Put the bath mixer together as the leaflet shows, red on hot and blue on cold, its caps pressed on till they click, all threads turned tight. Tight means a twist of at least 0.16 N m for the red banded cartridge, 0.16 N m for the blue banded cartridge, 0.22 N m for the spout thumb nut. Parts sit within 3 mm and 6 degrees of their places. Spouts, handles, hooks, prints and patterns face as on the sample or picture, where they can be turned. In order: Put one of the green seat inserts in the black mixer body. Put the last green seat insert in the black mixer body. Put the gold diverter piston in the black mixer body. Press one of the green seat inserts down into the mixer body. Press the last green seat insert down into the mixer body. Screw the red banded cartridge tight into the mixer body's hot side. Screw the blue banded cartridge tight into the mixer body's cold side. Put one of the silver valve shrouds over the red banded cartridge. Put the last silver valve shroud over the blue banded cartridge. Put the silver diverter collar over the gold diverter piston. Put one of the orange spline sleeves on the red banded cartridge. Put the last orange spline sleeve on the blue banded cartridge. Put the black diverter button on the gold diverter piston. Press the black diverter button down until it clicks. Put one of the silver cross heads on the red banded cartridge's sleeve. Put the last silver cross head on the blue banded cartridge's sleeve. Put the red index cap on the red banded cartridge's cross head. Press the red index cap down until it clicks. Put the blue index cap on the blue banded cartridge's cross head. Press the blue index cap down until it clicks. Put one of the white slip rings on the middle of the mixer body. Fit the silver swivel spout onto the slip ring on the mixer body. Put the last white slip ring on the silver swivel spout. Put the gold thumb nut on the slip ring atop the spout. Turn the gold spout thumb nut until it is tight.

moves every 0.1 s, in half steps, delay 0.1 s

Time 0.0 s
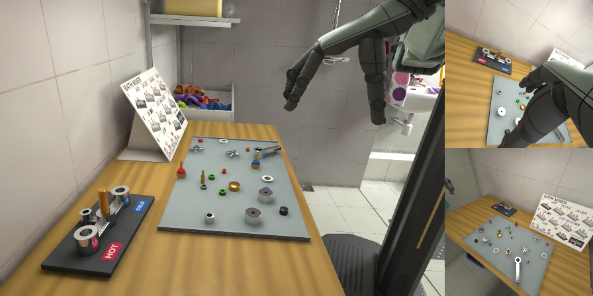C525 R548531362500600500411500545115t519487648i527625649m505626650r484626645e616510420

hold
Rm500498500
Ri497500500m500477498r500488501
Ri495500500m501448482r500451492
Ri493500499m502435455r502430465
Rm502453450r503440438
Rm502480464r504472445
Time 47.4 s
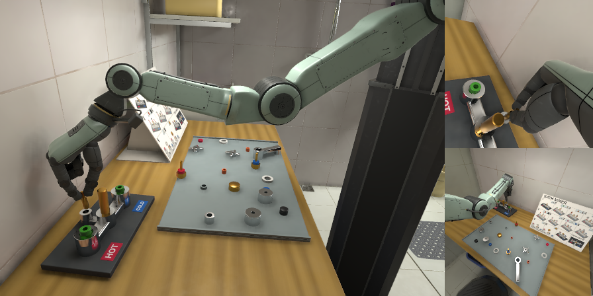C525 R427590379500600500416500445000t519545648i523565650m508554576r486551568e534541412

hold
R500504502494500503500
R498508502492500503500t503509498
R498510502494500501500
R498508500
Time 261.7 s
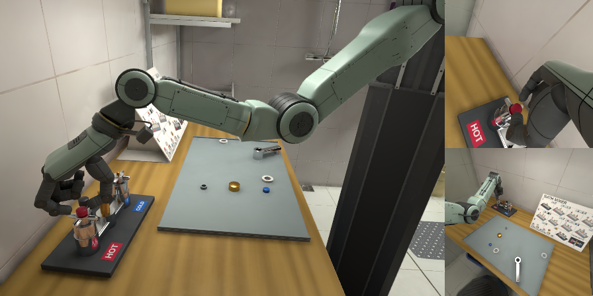C525 R436587359498600499413498451013t522534629i524579630m508552590r487549579e542548402

R519498514
R513506509502500498500
R506510503
R502510500
R502512500
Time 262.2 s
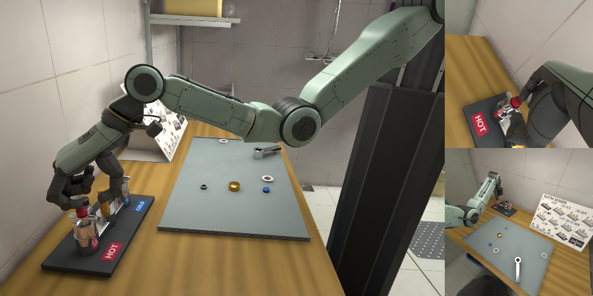C525 R440586362499600500413500451013t522534629i524579630m508552590r487549579e545551403

R502518502i499501501
R504524502
R504530502
R504534502i499501503
R506540503i499502504
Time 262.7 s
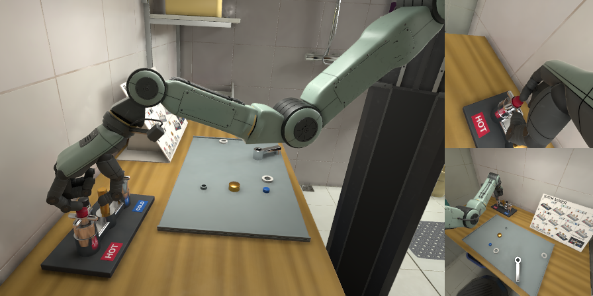C525 R440587362498600499413498451013t522534629i524578628m508552590r487549579e545552404

Ri499502505
Ri499503506
Ri499503507
Ri498503507
R508536501t500497500i498507508
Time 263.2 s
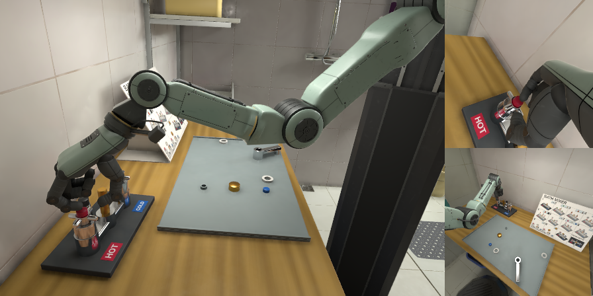C525 R440588362497600498413496451012t522534629i524578627m508552590r487549579e546553404

R504518502t500493501i497512508
R504496502t500492501i497515507
R511482507t500495500i497516506
R524472516i498515503
R551478533502498498500i500504499
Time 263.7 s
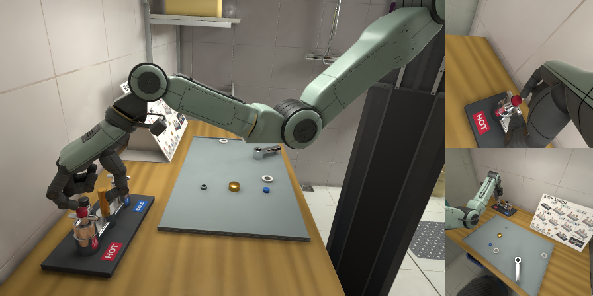C525 R442585363499600500413499451028t522526629i521593635m508552590r487549579e546553404

R577494549500496498500i501495496
R588508556500496498500i502492496
R586514556500496498500i501493497
R585518554500496498500
R585518554502494498500
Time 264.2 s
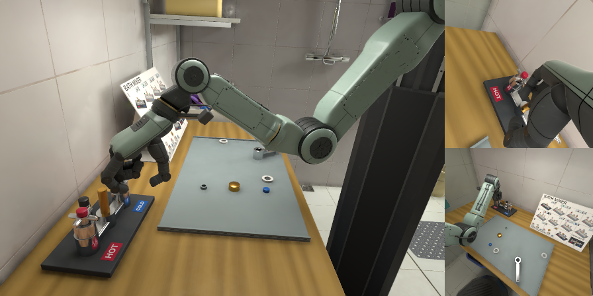C525 R463584377499600499415499448025t522526629i522588631m508552590r487549579e560566411

R588516556502494498500
R588514556500494498500
R586516556
R585518554502496498500
R585518554502494498500
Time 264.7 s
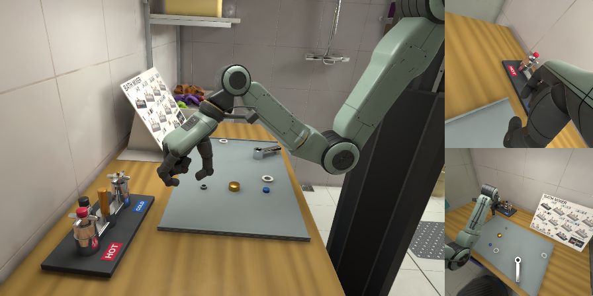C525 R487588392499600499417498444025t522526629i522587630m508552590r487549579e580577419

R585516554502494498500
R588516556500496498500
R588516556500496496500
R586516556502494496500
R585516554502494498500
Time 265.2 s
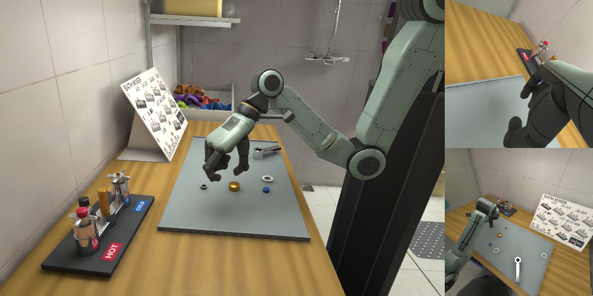C525 R510593407499600499420499440025t522526629i522587630m508552590r487549579e602582424

R585516554
R585518554500496498500
R579520551500494498500
R566524542502494498500
R543530528
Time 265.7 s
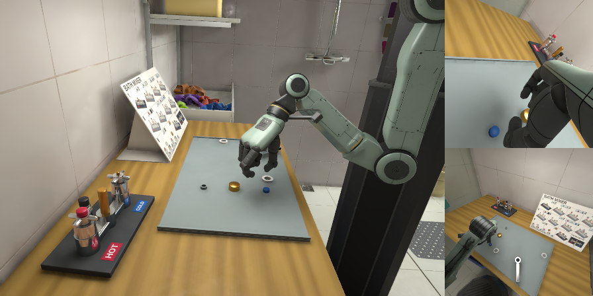C525 R532597421499600499423498437025t522526629i522587630m508552590r487549579e622583421

R524532516
R509522507
hold
R500500500
hold
R500502500t500501500i500498500
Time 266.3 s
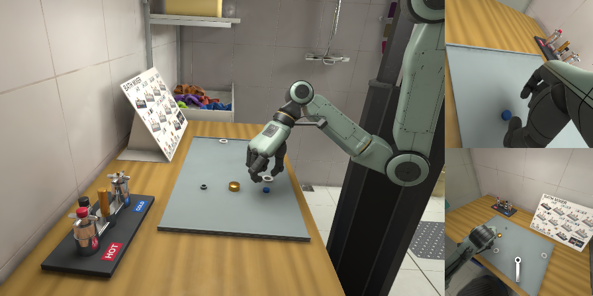C525 R537603424500600500423500436025t522526629i522587630m508552590r487549579e629582418

R500518500t500504500i501495500
R502536500t500504500
R502546500t500504500i501495500
R502546500t500503500i500495500
R500532500i500495500
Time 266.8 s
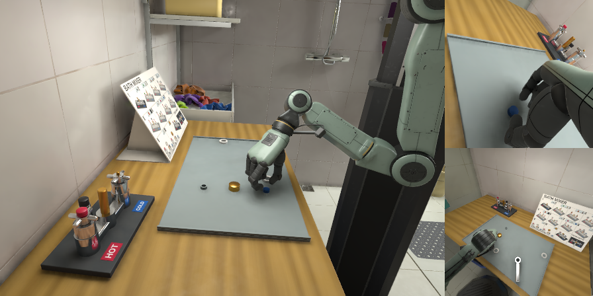C525 R537611424500600500423500436017t522530629i523581630m508552590r487549579e632582416

R500516500t500502500i500495500
R500506500t500503500i501495500
Rt500503500i501495500
Rt500504500i501495500
Rt500504500i500495501
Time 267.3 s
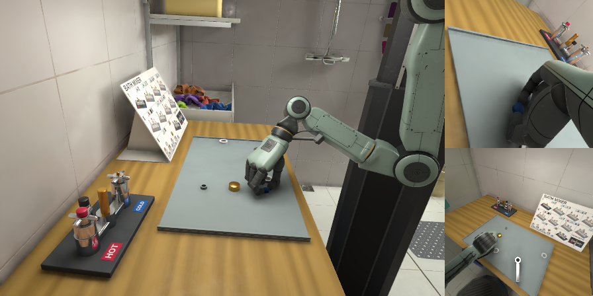C525 R537614424500600500423500436010t522534629i524574630m508552590r487549579e633582416

Rt500504500i500496501
Rt500500499i500499499
Rt500502498i500497498m500500498r500500498
Rt500504497i501495497m500499496r500500496
R500498500
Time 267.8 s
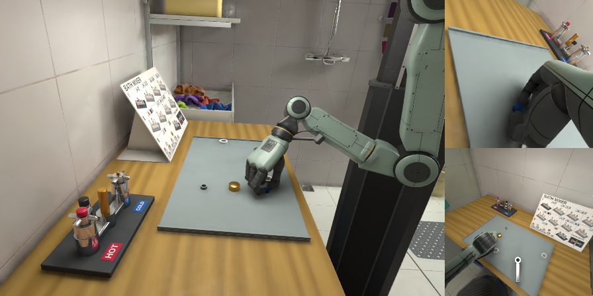C525 R537614424500600500423500436007t522536628i524572630m508552589r487549578e633582416

R496484498t500505498i501494498m500500496r500500497
R488468497m500500496r500500497
R463462491500502500500m500500496r500500497
R436462484500504500500m500500496r500500497
R414464478500506500500t501503499i501496498m500500496r500501497
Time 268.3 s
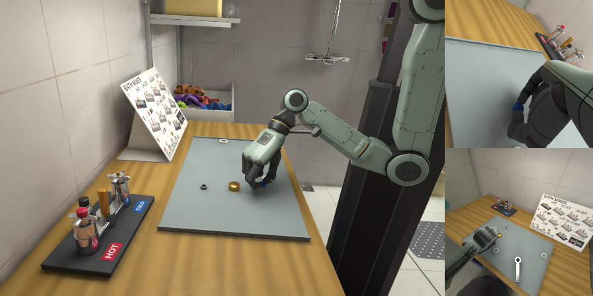C525 R532607422500600500422500437005t522537628i524571630m508552582r487549573e629582418

R403468473500506500500t500501500i500497499r500501497
R397470473500506500500m500501498r500501498
R397472473498506502500t500502499r500501499
R397472473498506502500t500503498i501496498
R395472474500506502500t500504498i501495498m500501499r500501499
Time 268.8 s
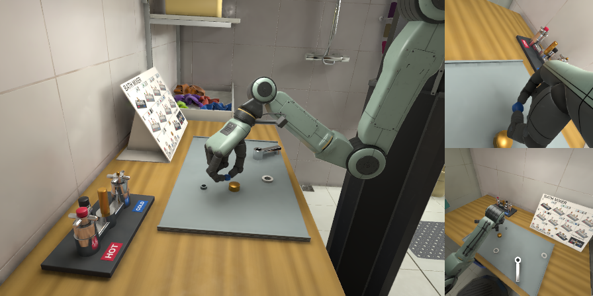C525 R507600416501600500419501441006t522537629i524571631m508553578r487550570e603582425

R395472474500506502500t500505498m500501498
R395472474498506502500i501494497r500501498
R397472473498506502500
R397472473500506502500t501505498
R395470474500506502500
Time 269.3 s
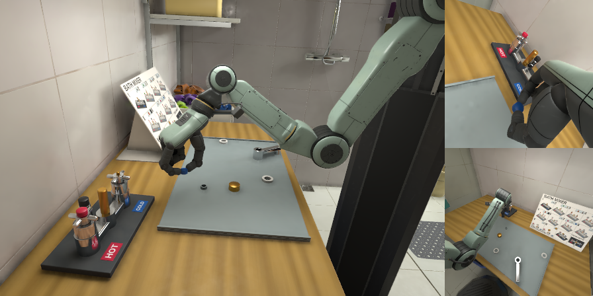C525 R479592408501600500416501445006t522537629i524571630m508554576r487552568e576575425

R395472474500506504500
R395474474500506504500
R399476475500506502500
R412484480500506502500
R430496482500506504500
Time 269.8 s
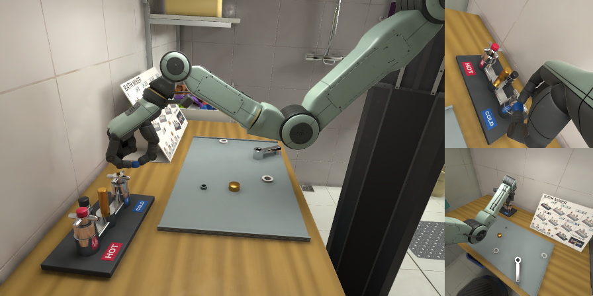C525 R448584400501600500413501450006t522537629i524571630m508554576r487552567e552561422

R459510490
R484518498
R496516502
Rt500503499i500496499
Rt500501499i500498499m500500501r500500501
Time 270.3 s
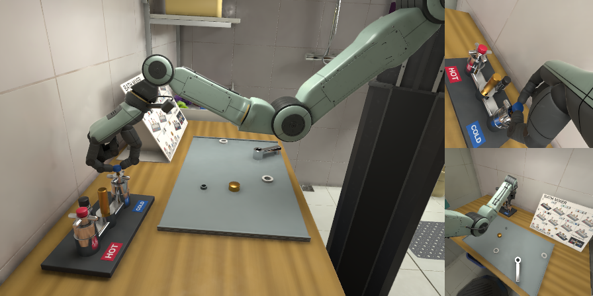C525 R440586398500600500412500452006t522537629i524571630m508554576r487552567e546555420

R500500502500502500500m500500502r500499502
Rm500499503r500499503
Rm500499503r500499503
hold
R502504500
